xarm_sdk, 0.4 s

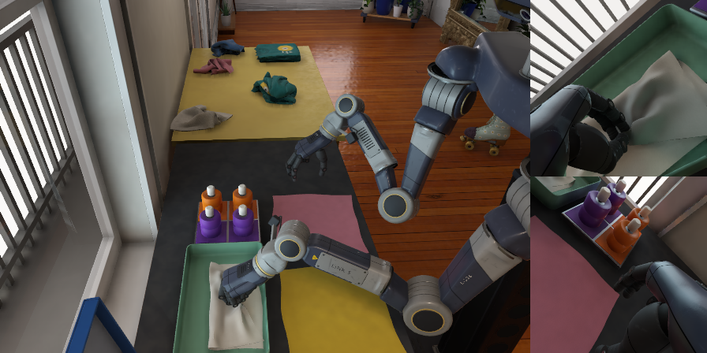R 403 -291 103, 0 0 -100, 99 16 0, 70, tips 15 4 124, 24 90 126, 6 89 125, -10 40 66, -22 39 59. L 610 88 21, 2 0 -100, -100 -1 -2, 0, tips 17 -46 119, 23 -60 124, 6 -57 123, -10 -40 59, -21 -39 54. Base. Camera 579 713 848, -4 -80 -60, -100 5 0
right.set_servo_cartesian([403.4, -290.6, 103.2, -180.0, 0.0, 98.9])
right.set_gripper_position(624)
right.move_thumb(14.7, 4.1, 124.2)
right.move_index(23.7, 89.7, 125.6)
right.move_middle(6.1, 89.4, 125.1)
right.move_ring(-9.7, 40.4, 66.2)
right.move_little(-21.5, 38.7, 59.3)
left.set_servo_cartesian([610.0, 88.3, 20.6, -179.1, 0.1, -89.5])
left.set_gripper_position(0)
left.move_thumb(17.4, -46.3, 119.1)
left.move_index(23.0, -59.5, 124.1)
left.move_middle(5.8, -57.1, 122.6)
left.move_ring(-9.6, -39.7, 59.3)
left.move_little(-21.0, -39.2, 53.7)
base.move(0.0, 0.0, 0.0)

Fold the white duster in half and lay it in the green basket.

right.set_servo_cartesian([403.5, -290.5, 103.1, -179.9, 0.0, 98.9])
right.set_gripper_position(620)
right.move_thumb(14.7, 3.9, 124.0)
right.move_middle(6.0, 89.8, 125.0)
right.move_ring(-9.8, 40.3, 65.5)
right.move_little(-21.0, 39.5, 58.5)
left.set_servo_cartesian([609.6, 88.6, 18.9, -179.3, 0.1, -89.5])
left.set_gripper_position(29)
left.move_thumb(15.2, -39.6, 122.7)
left.move_index(22.7, -57.8, 124.0)
left.move_middle(5.8, -57.6, 124.3)
left.move_ring(-10.1, -41.3, 57.1)
left.move_little(-21.1, -40.6, 52.6)
base.move(0.0, -0.1, 0.0)
